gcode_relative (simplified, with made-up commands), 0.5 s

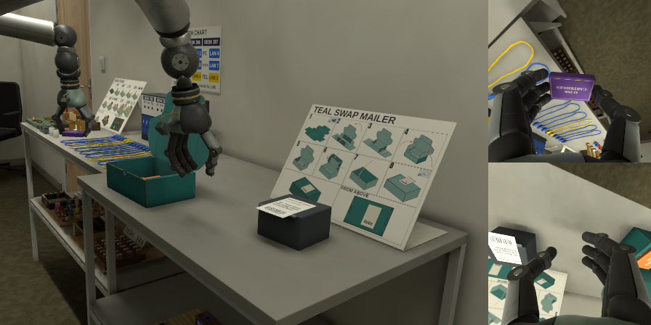R 550 -300 144, 20 0 -98, -33 94 -7, 40, tips 0 -30 145, 23 28 146, 0 28 146, -23 27 146. L 549 424 126, 9 9 -99, -77 63 -1, 65, tips 0 45 145, 23 -41 146, 0 -38 147, -23 -38 147. Base. Camera 19 -1036 367, 65 72 -22, 75 -66 4

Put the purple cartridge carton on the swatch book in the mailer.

T1 G91 G1 X0.0 Y-0.5 Z-0.2 A0.0 B0.0 C0.0 S40.2
T2 G91 G1 X16.5 Y-132.4 Z-2.2 A0.1 B-0.2 C-12.3 S50.4
